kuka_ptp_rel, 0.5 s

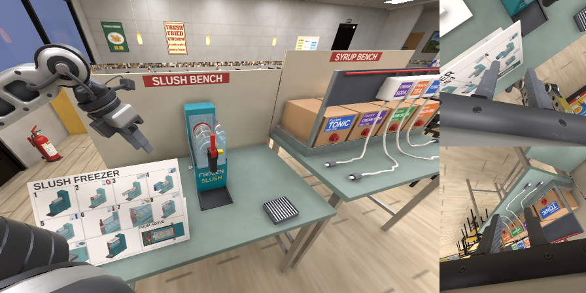R joints 138 109 -90 131 99 -90 30, 327 -392 441, 70 15 -70, 0 98 20, 33. L joints 105 104 -74 128 -77 96 27, 303 394 366, 33 -10 -94, 0 -99 10, 38. Torso joints 447. Base. Head 30 33. Camera 117 44 581, 73 42 -54, 50 -87 0

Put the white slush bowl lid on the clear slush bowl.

R: PTP_REL {A1 -0.16, A2 -0.24, A3 -0.19, A4 0.01, A5 -0.18, A6 0.30, A7 0.19}
L: PTP_REL {A1 -0.02, A2 0.20, A3 -0.03, A4 0.06, A5 0.02, A6 -0.04, A7 -0.14}
SET_base({forward 52.4, left 3.5, turn_left 8.21})
